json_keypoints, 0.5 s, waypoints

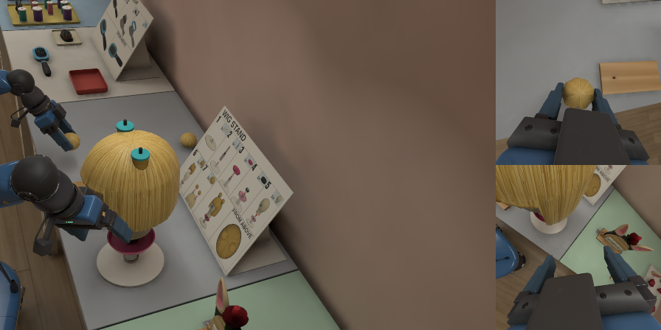R 550 -392 1050, 47 24 -85, 84 -42 35, 94. L 430 196 858, 54 -4 -84, -7 -100 0, 56. Base. Camera 582 -1152 1826, 24 76 -60, 97 -19 15
{"right": {"points": [493.5, -419.8, 1151.7, 502.7, -367.4, 1030.0, 597.8, -415.7, 1069.6]}, "left": {"points": [365.0, 201.5, 958.9, 426.8, 158.5, 858.0, 432.3, 234.1, 857.6]}, "base": [0.0, 0.0, 0.000]}

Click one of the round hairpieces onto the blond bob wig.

{"right": {"points": [494.0, -419.9, 1151.5, 503.1, -367.5, 1029.8, 598.2, -415.8, 1069.3]}, "left": {"points": [420.2, 114.8, 1104.2, 475.5, 65.5, 1004.2, 491.0, 129.4, 1003.0]}, "base": [-0.2, -0.1, 0.000]}
